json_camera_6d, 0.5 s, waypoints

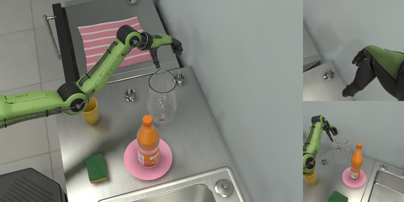R 62 -170 1381, 36 63 69, 74 -64 19, 75, tips 15 -5 124, 21 85 126, 4 86 125, -13 87 121. Camera 1232, -1 -57 -82
{"arm": {"position": [0.062, -0.170, 1.381], "rotation": [-0.565, -0.442, 0.697, 0.741, -0.643, 0.193], "gripper": 0.075, "thumb": [0.015, -0.005, 0.124], "index": [0.021, 0.085, 0.126], "middle": [0.004, 0.086, 0.125], "ring": [-0.013, 0.087, 0.121]}}

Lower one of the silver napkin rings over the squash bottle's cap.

{"arm": {"position": [0.101, -0.164, 1.432], "rotation": [-0.646, -0.058, 0.761, 0.483, -0.804, 0.348], "gripper": 0.054, "thumb": [0.015, 0.013, 0.124], "index": [0.021, 0.080, 0.126], "middle": [0.004, 0.082, 0.125], "ring": [-0.013, 0.083, 0.121]}}
